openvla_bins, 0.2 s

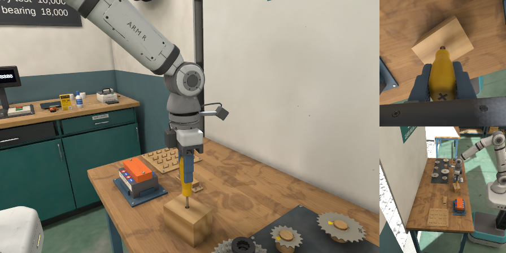R -9 113 562, 1 95 31, 32 29 -90, 27. Camera 446, -3 -95 -31

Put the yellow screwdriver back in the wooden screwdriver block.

128 136 131 128 128 128 0
